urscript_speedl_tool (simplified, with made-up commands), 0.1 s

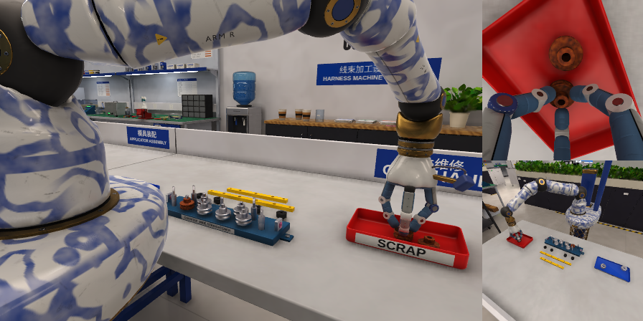R 337 260 544, 0 100 0, -100 0 1, 21, tips 0 -18 146, 16 9 146, -18 9 146. Base. Camera 1111, 0 22 98, 100 0 0

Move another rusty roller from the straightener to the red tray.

speedl(in_tool([0.000, 0.000, 0.000, 0.00, 0.00, -0.09]), a=5)
rq_move(201)
set_thumb([0.000, -0.013, -0.002])
set_index([0.021, 0.009, -0.001])
set_middle([-0.010, 0.009, -0.001])
set_base([0.000, 0.000, 0.00])
